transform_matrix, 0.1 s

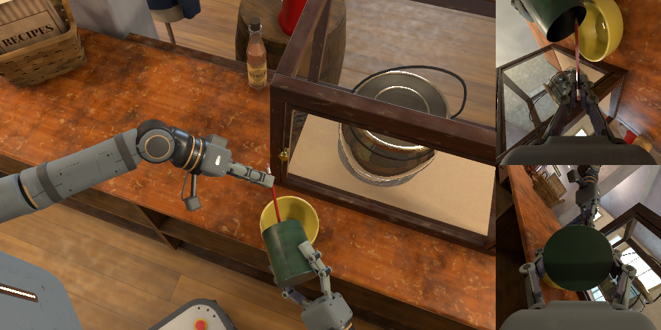R 411 22 125, 4 99 16, 59 -16 79, 82. L 454 173 164, 63 -53 -57, -20 60 -78, 6. Camera 276 -101 878, 21 40 -89, 83 -56 -5
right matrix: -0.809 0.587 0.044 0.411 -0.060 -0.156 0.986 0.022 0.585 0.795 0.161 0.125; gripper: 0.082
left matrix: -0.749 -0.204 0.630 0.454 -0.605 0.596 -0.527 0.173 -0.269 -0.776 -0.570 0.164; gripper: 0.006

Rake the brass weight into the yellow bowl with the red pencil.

right matrix: -0.809 0.587 0.044 0.411 -0.060 -0.156 0.986 0.022 0.585 0.795 0.162 0.125; gripper: 0.073
left matrix: -0.748 -0.205 0.632 0.457 -0.606 0.598 -0.524 0.182 -0.271 -0.775 -0.571 0.163
